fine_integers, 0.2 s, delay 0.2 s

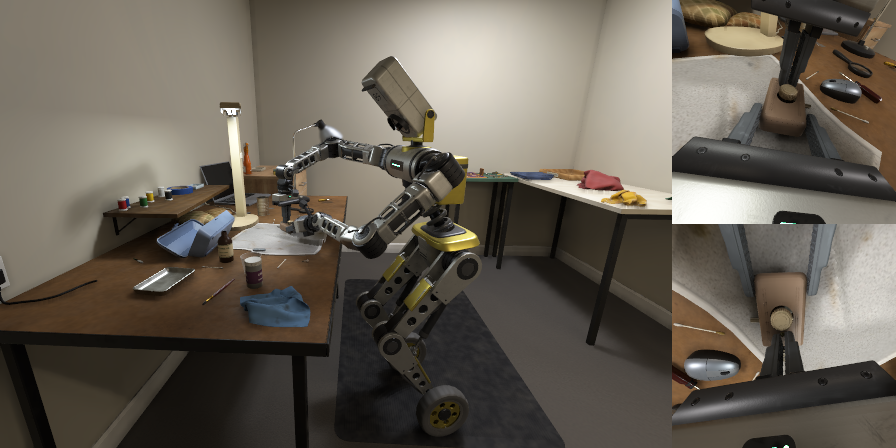R 496 -279 50, 1 0 -100, 78 63 1, 5. L 462 -219 32, 43 -84 -34, -89 -45 0, 60. Base. Camera 550 1095 424, -19 -94 -28, -98 20 0
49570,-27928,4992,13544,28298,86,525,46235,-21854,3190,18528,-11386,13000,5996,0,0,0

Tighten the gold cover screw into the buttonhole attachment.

48947,-28035,4998,23960,20327,81,34,46255,-21864,3190,18550,-11376,12994,4456,-2,1,-3
